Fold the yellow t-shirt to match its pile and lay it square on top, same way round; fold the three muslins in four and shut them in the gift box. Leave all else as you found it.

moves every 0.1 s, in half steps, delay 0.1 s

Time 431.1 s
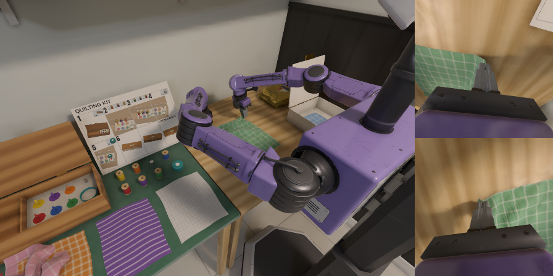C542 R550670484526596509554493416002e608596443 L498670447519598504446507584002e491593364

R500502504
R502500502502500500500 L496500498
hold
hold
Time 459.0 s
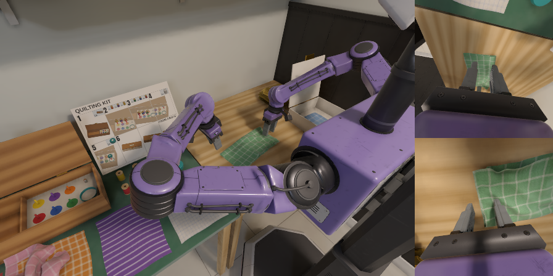C542 R577675452494600495424492436044e652578454 L508641397525595518442500582030e477580305

hold
R500508500
hold
hold
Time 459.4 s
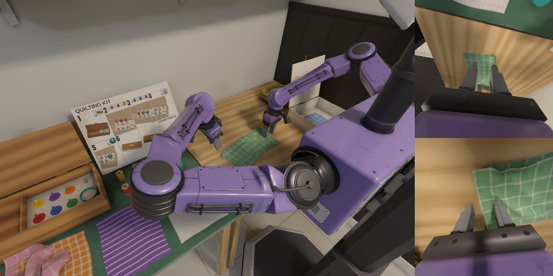C542 R577678453494600495424492436044e651579454 L508641397525595518442500582030e477580305

R498506496500500500494
R493506495
R489506491498500502494
R487506487
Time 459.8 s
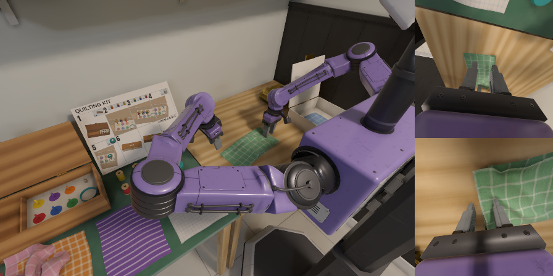C542 R577678453495600496424494436035e650578454 L508641397525595518443500582030e477580305

R484506486498500502494
R482506486e494510503
R485506488498500502494
R485506488
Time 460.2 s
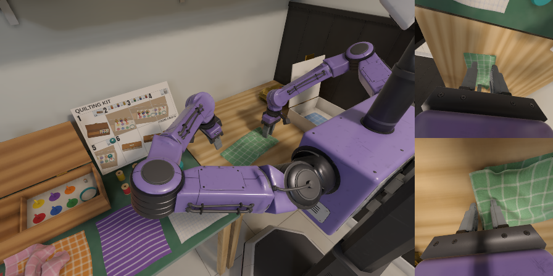C542 R575678451495600496424494436025e649578454 L508641397525595518443500582030e477580305

R489504491498500502494
hold
R493504495498500502494
hold
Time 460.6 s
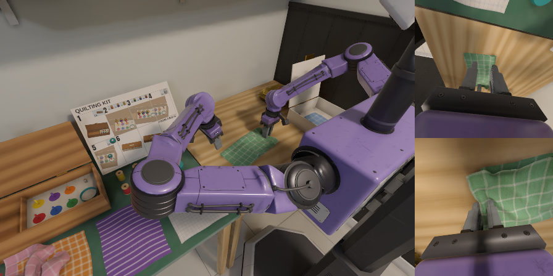C542 R574678450495600496423493436013e648579454 L508641397525595518442500582030e477580305

R496504498498500502496
hold
R498504500498500502497
hold
